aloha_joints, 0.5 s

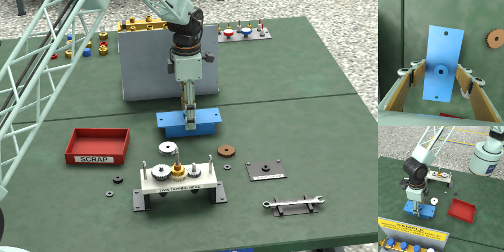R joints 72 56 78 0 46 56, 322 -884 54, 0 0 -100, -79 61 0, 83. Torso joints 156. Base. Camera -879 233 1137, 60 -56 -57, -69 -72 -3
[1.251, 0.977, 1.370, -0.002, 0.796, 0.978, 0.47, 0.156, 0.000, 0.000, 0.000]

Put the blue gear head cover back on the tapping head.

[1.275, 0.850, 1.507, -0.002, 0.784, 0.955, 0.42, 0.156, 0.000, 0.000, 0.000]
